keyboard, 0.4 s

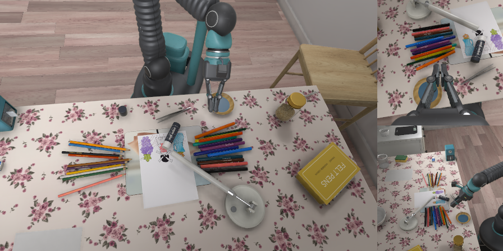R 136 538 343, 5 77 -63, -100 5 -2, 2. Camera 616, 10 89 45, 99 -12 0

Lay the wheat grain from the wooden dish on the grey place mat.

> a51 r6 s67 i4 e15 l2 x2
